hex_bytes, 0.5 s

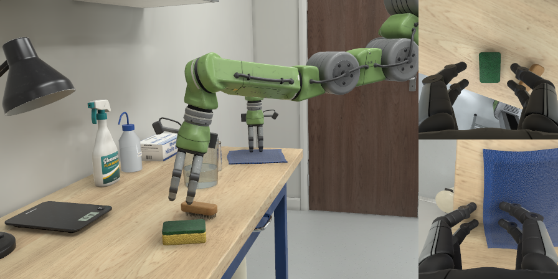R 162 406 1830, 0 100 0, -6 0 -100, 39, tips 18 -28 147, 18 27 146, -18 27 146, -18 -28 147. L -73 306 995, -26 97 0, 0 0 100, 78, tips 18 47 146, 18 -47 147, -18 -47 147, -18 47 147. Camera 423, -1 20 98, 100 5 0

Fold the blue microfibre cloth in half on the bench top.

8037FD80E800800800C1180083D8068007C87FB8007C27FB8008467FF800800800800800800615800800800800800800800800800800800800
